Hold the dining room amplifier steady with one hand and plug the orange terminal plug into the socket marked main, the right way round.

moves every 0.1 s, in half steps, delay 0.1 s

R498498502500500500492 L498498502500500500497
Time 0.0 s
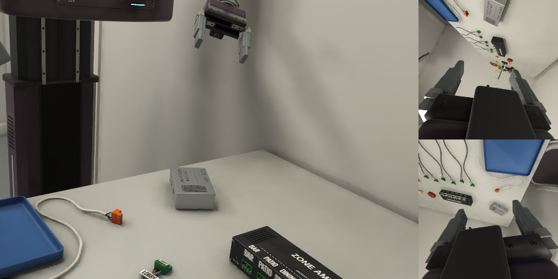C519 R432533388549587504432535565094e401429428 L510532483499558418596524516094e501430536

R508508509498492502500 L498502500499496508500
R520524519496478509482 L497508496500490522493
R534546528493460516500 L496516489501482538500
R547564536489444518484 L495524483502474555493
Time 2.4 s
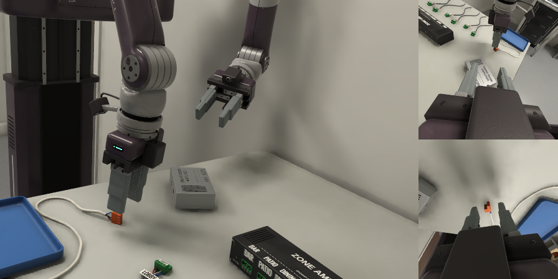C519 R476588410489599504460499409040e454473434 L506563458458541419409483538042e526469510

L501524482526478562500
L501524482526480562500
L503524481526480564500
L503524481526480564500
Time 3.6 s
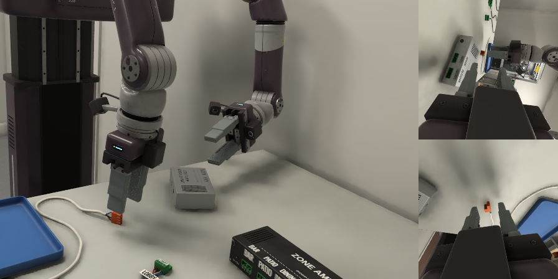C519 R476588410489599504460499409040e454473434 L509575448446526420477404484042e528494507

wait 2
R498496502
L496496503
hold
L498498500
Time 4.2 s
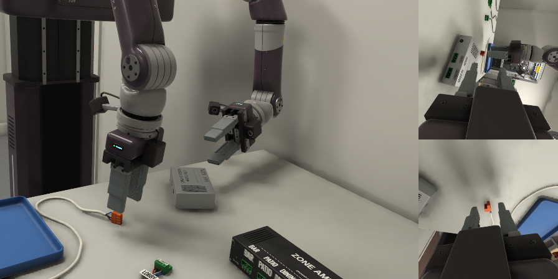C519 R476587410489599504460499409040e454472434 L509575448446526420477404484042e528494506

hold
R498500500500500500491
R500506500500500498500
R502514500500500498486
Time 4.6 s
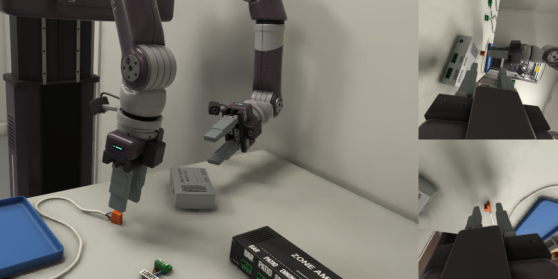C519 R476588410490599504460499409031e454473434 L509575448446526420477404484042e527494506

R502522498500502498500
R504526497499502496500
R500528500
R498526502
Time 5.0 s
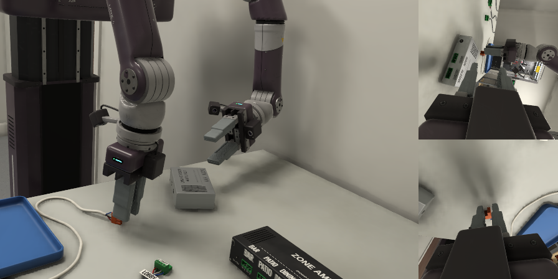C519 R477593409491600504459500409017e454477434 L509575448446526420477404484042e528494506

R496522503
R498514500
hold
R498500502
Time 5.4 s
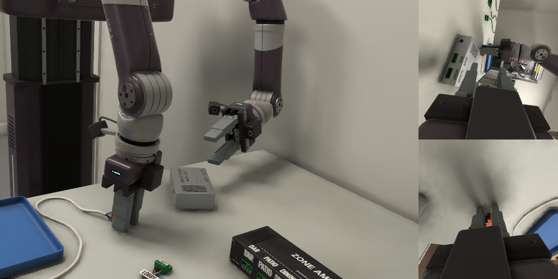C519 R477598409492600504459500409017e454482434 L509575448446526420477404484042e528494506

R498500502500500500483
hold
hold
hold
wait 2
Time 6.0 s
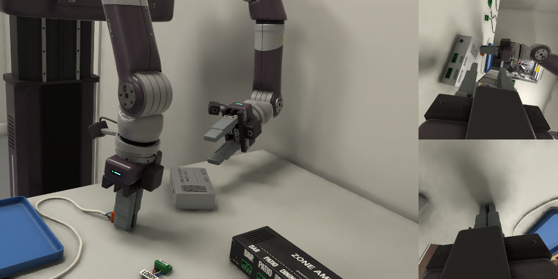C519 R477598409492600504459500409006e454482434 L509575448446526420477404484042e527494506

R498488500
R501476504500502500500
R512462512502508498500
R529454525505518495500
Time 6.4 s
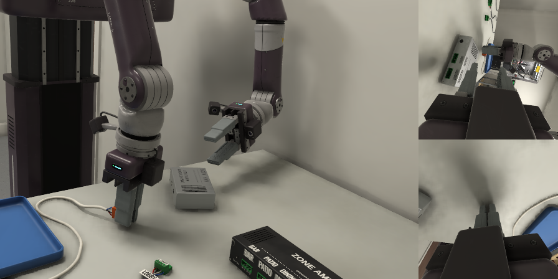C519 R477594410492600504457500410006e454480434 L509575448446526420477404484042e527494506

R550454538510528490500
R564460549512534488500 L498498502
R569464554514538487500
R571468556516538487500
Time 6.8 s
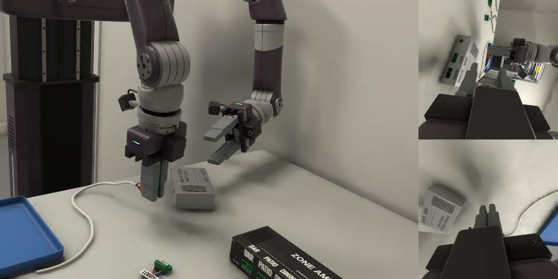C519 R489585418501599511439509421006e456472437 L509575448446526420477404484042e528494506

R572470558518536487500
R570472558518534489500
R558476548516530489500
R541482535513522492500
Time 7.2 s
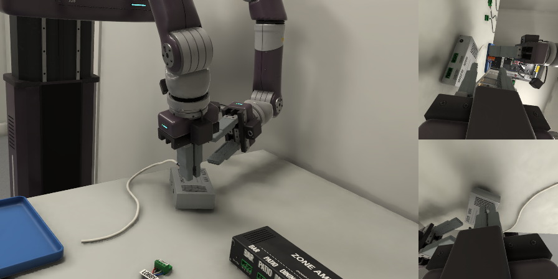C519 R504580430513597521422523442006e460469442 L509575448446526420477404484042e528494506

R520490519
R505496505504504497500
hold
hold
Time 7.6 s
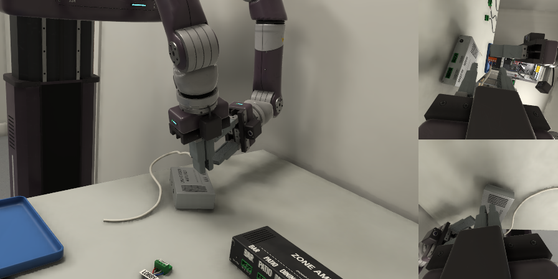C519 R508578434517595524419528449006e461469444 L509575448446526420477404484042e528494506

hold
R498498502
L496498499500498500497
L488498492
L481498483500500500500
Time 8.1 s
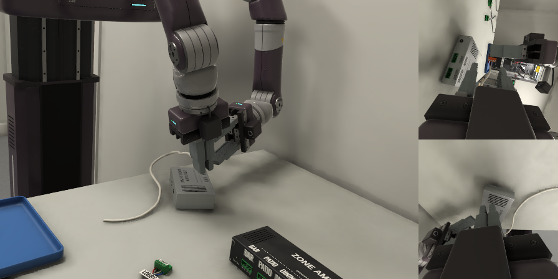C519 R508578434518595525419528449006e461469444 L509575448447526420477404484042e527493506

L471498477498502500494
L466500472
L470502471
L479504475
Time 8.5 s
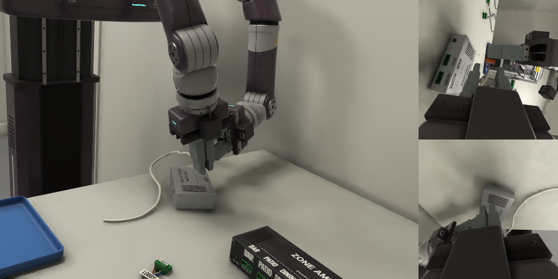C519 R508578434518595525419528449006e461469444 L503576443446525420477404485033e524494502

L487504482500500500500
L492502487
L495500495
hold
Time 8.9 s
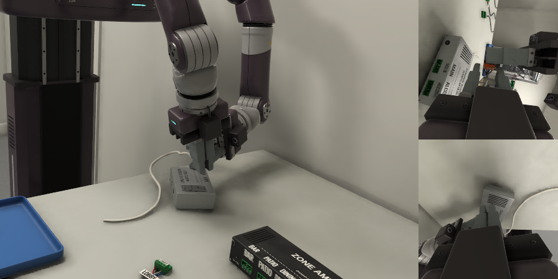C519 R508578434518595525419528449006e461469444 L500577438446525420477404485033e520495499

L498498502500500500467
hold
hold
L498498500
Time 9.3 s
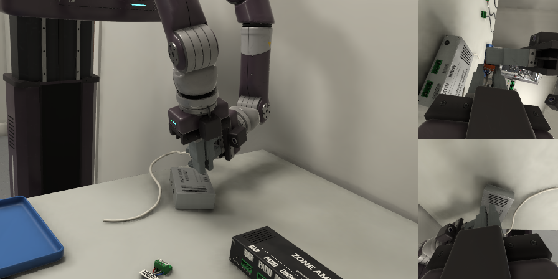C519 R508578434518595525419528449006e461469444 L500577438446525420477404485019e520496499

hold
hold
R498498500500500500514
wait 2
R498498502
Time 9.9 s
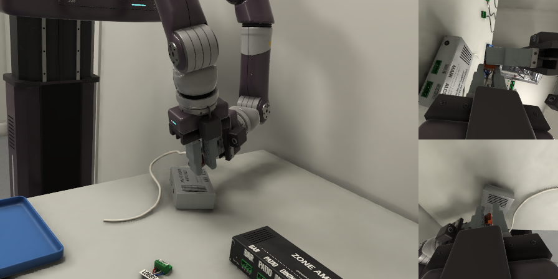C519 R508578434517595525419528449020e461469444 L500577438446525420477404485019e520496499

R500496498 L497498505
R504492489 L493498507
R505490485 L496498509499504494500
R503494485498502502500 L498498511496512487500
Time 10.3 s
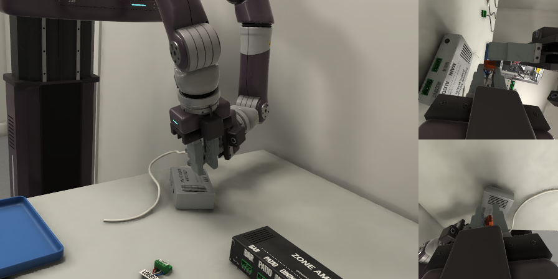C519 R509577432518595525419528449020e461469443 L499577439446526420477404485019e520495499

R500498490499506504500 L504498513493520475500
R499500496499508506500 L511500514489530463500
R496502503499508508500 L515500514488536457500
R495504505499510508500 L519500513488538457500
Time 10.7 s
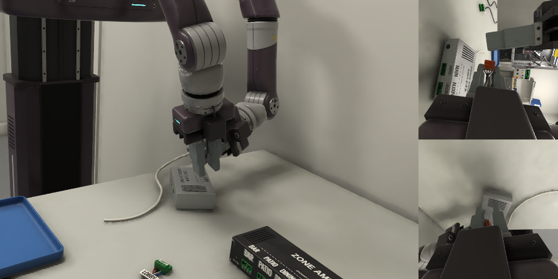C519 R509577430515596523416525452020e461471443 L501577442438533428455411498019e522493500

R494504503499510508500 L519500513486540458500
R494502501499510506500 L519502513484540458500
R494502501499510506507 L521502514487540460500
R494502503499508508500 L521502516487542460500
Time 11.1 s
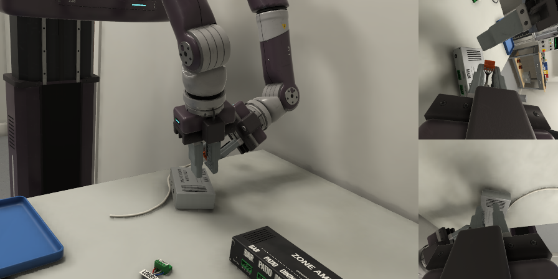C519 R508578430511597522411520459020e462472444 L505578444432546443433430525019e524490500

R494504503499508508516 L523508516487544460500
R494504503498510509500 L523514516489542461500
R494504503497512507514 L523518514491542461500
R494502501497510507500 L526520509491544461500
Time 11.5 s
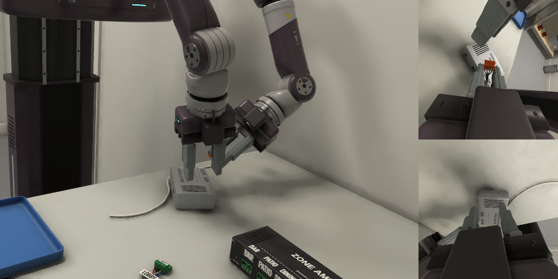C519 R508580431506598521407513466055e463473445 L511580448432561460429455553019e524488499

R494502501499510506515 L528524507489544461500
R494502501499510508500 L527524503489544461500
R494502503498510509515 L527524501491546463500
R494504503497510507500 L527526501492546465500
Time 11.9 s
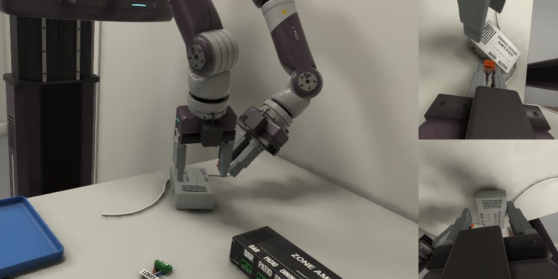C519 R507580431502598520404508473085e464474445 L517586449440577476442479579019e522489497

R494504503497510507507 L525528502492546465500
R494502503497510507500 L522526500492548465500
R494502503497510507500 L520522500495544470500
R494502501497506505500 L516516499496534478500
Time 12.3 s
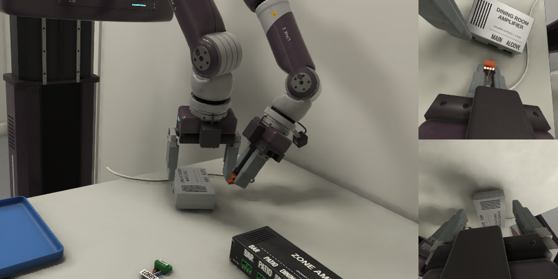C519 R506582431499598518402502481094e465475446 L523592449455589490471497596019e518492494

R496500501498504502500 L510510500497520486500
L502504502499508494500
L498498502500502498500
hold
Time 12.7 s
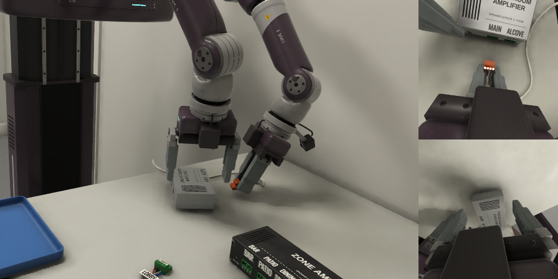C519 R506582431497599517401500483094e465476447 L525594449461592494484500599019e517494493

hold
L498498500
L500496502
L511484504
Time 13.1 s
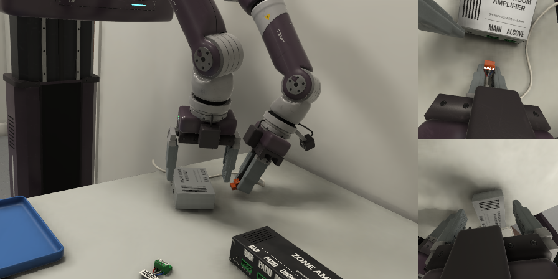C519 R506582431497599517401500483094e465476447 L525594448461592494484500599019e517494493

L521472506500498500500
R500494500500498498500 L509474502499490506500
R500490498501498496500 L489484498498480513500
R501486496501496494500 L475486494500466520500
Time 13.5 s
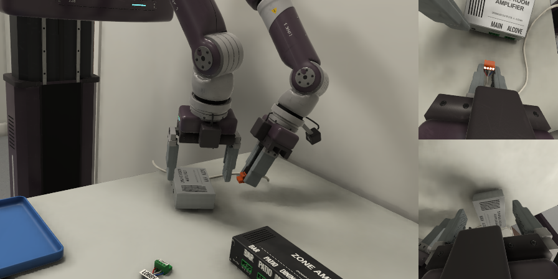C519 R506581431498599517402501482094e465476447 L528590449459591491478500598019e518492494

R501484494501494492500 L466484492499456527500
R502482491500494490500 L466482490499452531500
R503482493500494490500 L468480490500452533500
R503484493500492490500 L470478489502454534500
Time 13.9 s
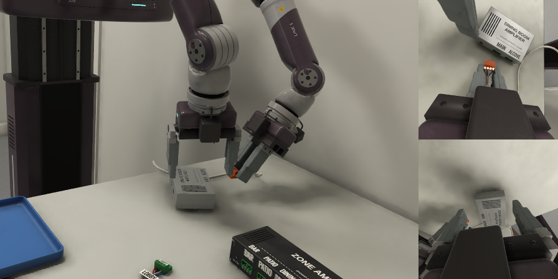C519 R507578429504598517403508479094e464472445 L522587447447582476449492586019e521489496

R501484496500492490500 L470478489502454534500
R500484498501492492500 L470478489503454536500
R498486500503492493488 L472478489503454536500
R498486502503490493500 L474480489505456538500
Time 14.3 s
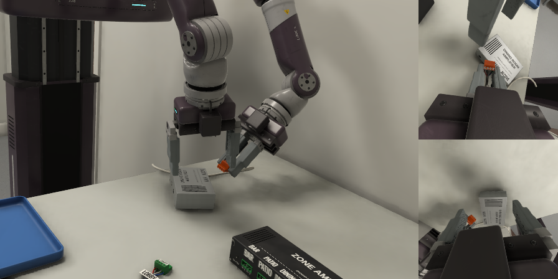C519 R508575428509598518405514473089e462468444 L516583444439568458427474563019e523488498

R497488505501490494490 L474480491505458540500
R495488505501490496500 L476480490505458540500
R495488505501490496489 L476484492505460540500
R495488505501490496500 L474488493507462539500
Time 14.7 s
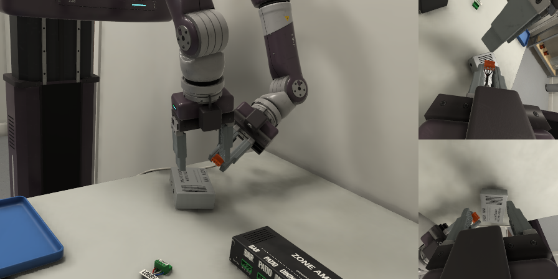C519 R507573429512597520408518466061e461466444 L511579441438553441422449536019e523488500

R497488505501490494490 L475490494507462539500
R497488505501488494500 L479492496507460539500
R495488505501488494489 L479494498508462541500
R495486505501490496500 L481496495508462541500
